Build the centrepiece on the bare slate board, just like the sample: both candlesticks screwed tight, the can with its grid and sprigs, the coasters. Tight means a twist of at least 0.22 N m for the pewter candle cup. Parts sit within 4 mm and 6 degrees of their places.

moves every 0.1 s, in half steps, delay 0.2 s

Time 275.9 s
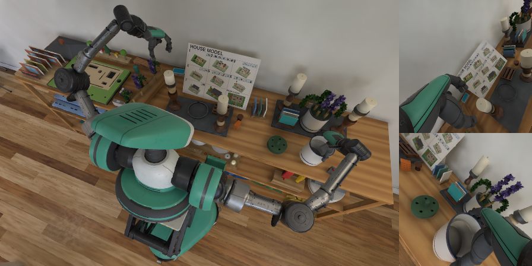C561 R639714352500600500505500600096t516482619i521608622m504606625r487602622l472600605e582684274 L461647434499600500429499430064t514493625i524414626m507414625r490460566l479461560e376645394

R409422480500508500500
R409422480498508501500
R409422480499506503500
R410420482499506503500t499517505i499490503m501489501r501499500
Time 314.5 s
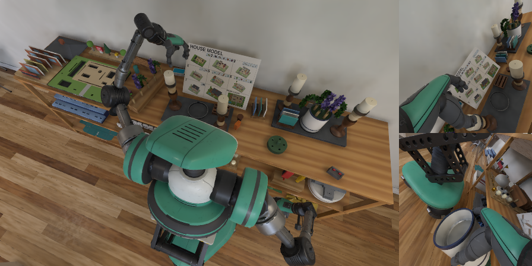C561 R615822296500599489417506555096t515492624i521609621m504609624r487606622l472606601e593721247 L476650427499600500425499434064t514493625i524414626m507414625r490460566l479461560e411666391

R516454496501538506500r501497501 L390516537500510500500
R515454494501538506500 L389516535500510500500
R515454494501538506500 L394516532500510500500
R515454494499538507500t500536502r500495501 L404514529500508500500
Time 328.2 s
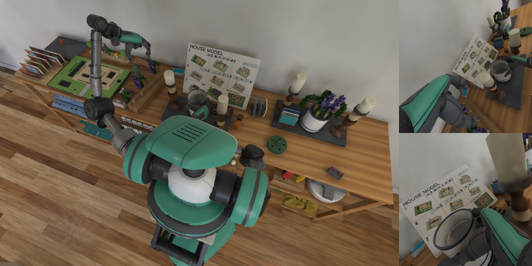C561 R498726427472540587595498531096t515490624i520608622m504607625r487605622l472606601e562724344 L434657441500600500416500445064t514493625i524414626m507414625r490460566l479461560e394672379

hold
R499500498
Rm501489501r501497501
hold
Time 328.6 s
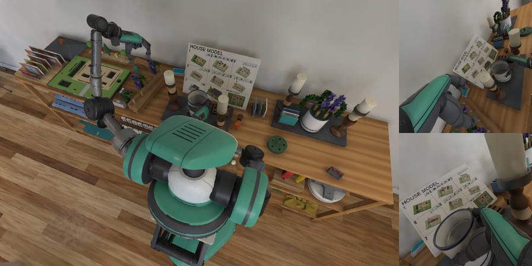C561 R498728427472540587595497531096t515490624i520608622m504607625r487604622l472606601e562725344 L434657441500600500416500445064t514493625i524414626m507414625r490460566l479461560e394672379

hold
R502498499501500502500r501494501
R502498499499500503500
R501500497
R501502497r500497501
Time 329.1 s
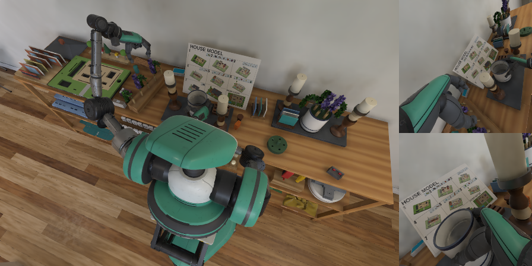C561 R498728427472540587595498531096t514490624i520608622m504608624r487605622l472606601e562725343 L434657441500600500416500445064t514493625i524414626m507414625r490460566l479461560e394672379

R501504497
R502498499
Rr500495501
hold
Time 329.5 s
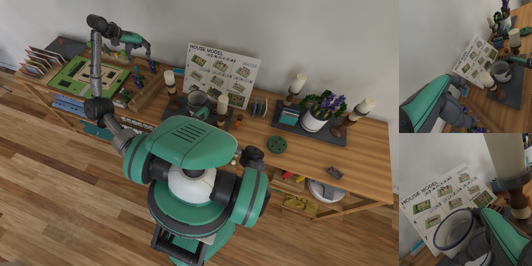C561 R498728426472540587595499531096t515490624i521608622m504607624r487605622l472606601e562725343 L434657441500600500416500445064t514493625i524414626m507414625r490460566l479461560e394672379

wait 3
Rt500520503i500487503m500494500r500498501
Rt500502500i500499500m500499500r500499500
Rt500499500i500501500m500501500r500501500l500501499
Rt501499500i500502499m500502499r500502499l500502499
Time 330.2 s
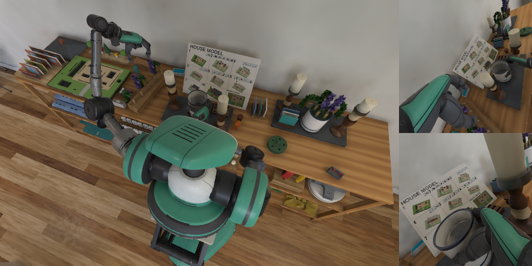C561 R498728426472540587595499531096t514490623i521608622m504608624r487605622l472606601e562725343 L434657441500600500416500445064t514493625i524414626m507414625r490460566l479461560e394672379

Rt501500500i500502498m500503498r500503499l500503498
Rt501500500i500503498m500503498r500503499l500503498
Rt501492496i500510494m500508495r500509495l500507494
R500500500t501486492i500517489m500512492r500514491l499512490
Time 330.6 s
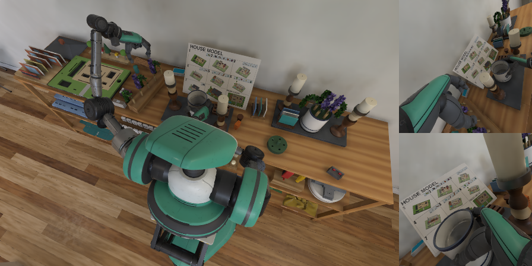C561 R498728426472540587595499531096t514487623i521610620m504610623r487607621l472608599e562725343 L434657441500600500416500445064t514493625i524414626m507414625r490460566l479461560e394672379

Rt500485491l499509492
Rt500491494i500508494r501508494l499504496
Ri500501500
Ri500498502
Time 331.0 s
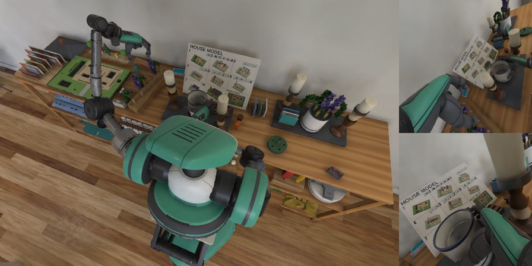C561 R498728426472540587595499531096t515473615i521626610m504622615r487621613l471619590e562725343 L434657441500600500416500445064t514493625i524414626m507414625r490460566l479461560e394672379

R500494500i500496503l501499501
R500484500i500496503
R499466498
R499444498
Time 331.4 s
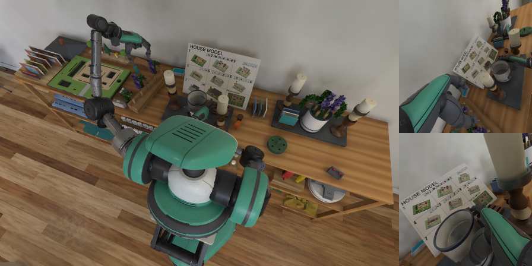C561 R498727426472540587595499531096t515471614i521624612m504623615r488623611l471618591e562725343 L434657441500600500416500445064t514493625i524414626m507414625r490460566l479461560e394672379

R500424500498498501500e497474520
R502410499497496499500e500464525
R499398498496490497500e503460526
R499392498494482497500e508454526
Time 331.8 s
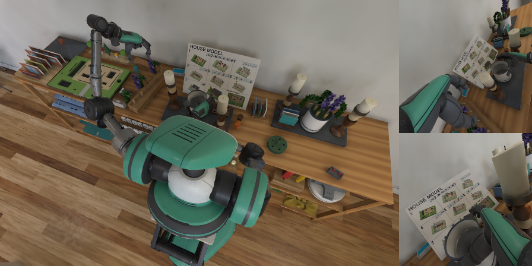C561 R498715426471541587595499532096t515471614i521622613m504623615r488623611l472618591e562722346 L434657441500600500416500445064t514493625i524414626m507414625r490460566l479461560e394672379

R499388498491476496500e521434529
R499386498490472494500e524424530
R504390495490472494500e520434523
R516404491489472492500e525450511
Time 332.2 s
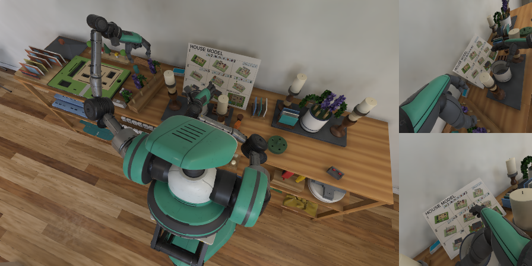C561 R497692426461546580590499544096t515471614i521622613m504623615r488623611l472618591e564712351 L434657441500600500416500445064t514493625i524414626m507414625r490460566l479461560e394672379

R537424484489470492500e555448499
R562450472491470492500e594448479
R584474462491470492500e608470460
R599488456491470492500e603500442
